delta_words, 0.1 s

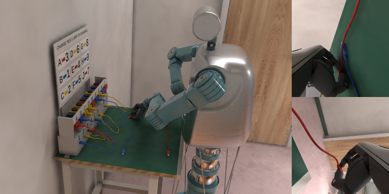R 315 812 1574, 58 82 -2, 3 0 100, 4, tips 18 34 106, 18 60 107, 7 45 62. L -41 847 1468, -61 77 -20, 31 0 -95, 3, tips 17 -34 106, 18 -60 107, 6 -44 64. Base. Camera 847, 2 43 90, 100 -5 0

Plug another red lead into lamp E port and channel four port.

R right 0 close 4t500506497i501494497m500500500 L down 1 near 2 tipaway 0 close 3t502486493i503515492m500500499 B500500500
